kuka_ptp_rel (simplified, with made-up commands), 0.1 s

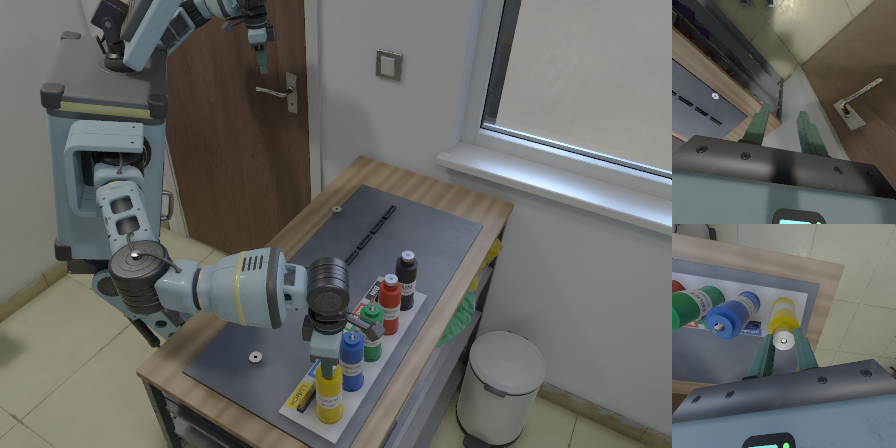R joints 92 85 -76 71 -92 92 9, 376 -684 183, 0 0 -100, -39 -92 0, 27. L joints 123 56 -81 113 107 -105 51, 404 267 358, 8 -1 -100, 17 99 0, 39. Torso joints 492. Base. Camera 242 -1277 1025, 18 75 -64, 97 -24 0

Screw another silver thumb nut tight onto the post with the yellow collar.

R: PTP_REL {A1 -0.57, A2 0.30, A3 0.53, A4 0.83, A5 -0.46, A6 -0.32, A7 11.91}
R: GRIP(18.0)
